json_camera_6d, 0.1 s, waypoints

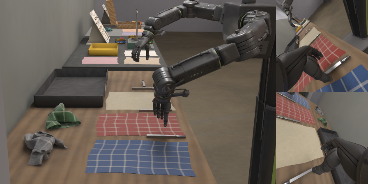R 23 -173 2044, -1 96 28, -71 19 -68, 60, tips 13 2 105, 18 74 105, 3 75 105, -10 74 102, -23 76 91. L 101 104 1454, -1 96 27, -2 27 -96, 62, tips 13 -1 105, 18 -76 106, 4 -76 105, -10 -75 102, -23 -76 91. Base. Camera 570, 1 -96 -27
{"right": {"position": [0.023, -0.173, 2.044], "rotation": [0.705, 0.201, -0.680, -0.709, 0.189, -0.679], "gripper": 0.060, "thumb": [0.013, 0.002, 0.105], "index": [0.018, 0.074, 0.105], "middle": [0.003, 0.075, 0.105], "ring": [-0.010, 0.074, 0.102], "little": [-0.023, 0.076, 0.091]}, "left": {"position": [0.101, 0.104, 1.454], "rotation": [1.000, 0.016, -0.013, -0.017, 0.274, -0.962], "gripper": 0.062, "thumb": [0.013, -0.001, 0.105], "index": [0.018, -0.076, 0.106], "middle": [0.004, -0.076, 0.105], "ring": [-0.010, -0.075, 0.102], "little": [-0.023, -0.076, 0.091]}, "base": [0.000, 0.000, 0.000]}

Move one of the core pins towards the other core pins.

{"right": {"position": [0.028, -0.130, 2.072], "rotation": [0.898, 0.128, -0.421, -0.440, 0.236, -0.866], "gripper": 0.049, "thumb": [0.013, 0.008, 0.105], "index": [0.018, 0.068, 0.105], "middle": [0.003, 0.069, 0.105], "ring": [-0.010, 0.069, 0.102], "little": [-0.023, 0.070, 0.091]}, "left": {"position": [0.100, 0.114, 1.457], "rotation": [1.000, 0.007, -0.008, -0.009, 0.274, -0.962], "gripper": 0.049, "thumb": [0.013, -0.007, 0.105], "index": [0.018, -0.069, 0.105], "middle": [0.004, -0.069, 0.105], "ring": [-0.010, -0.069, 0.102], "little": [-0.023, -0.070, 0.091]}, "base": [0.000, 0.000, 0.000]}
